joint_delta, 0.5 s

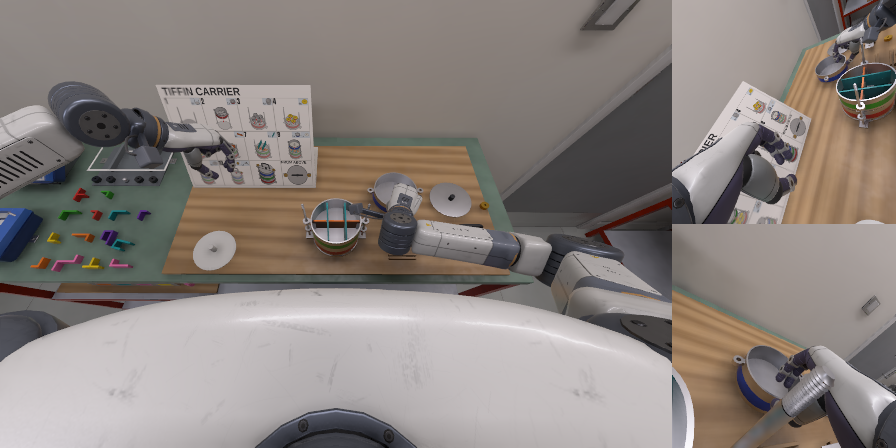R joints 37 42 -81 124 -14 -98 101, 470 -172 80, 35 -9 -93, 85 -39 35, 23, tips 15 28 124, 24 66 125, 6 66 125, -10 40 66, -22 39 60. L joints 67 79 -70 122 87 -53 -3, 466 272 234, 0 0 -100, -71 70 0, 21, tips 15 -29 124, 23 -64 125, 6 -65 125, -10 -40 66, -21 -39 59. Torso joints 806. Base. Head 0 63. Camera 113 0 648, 45 0 -89, 0 -100 0

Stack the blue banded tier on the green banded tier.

R470488487444466542528483t500509500i500491500m500491500r500500500l500500500 L500500500500500500500499t500500500i500500500m500499500r500500499l500500500 B500500500
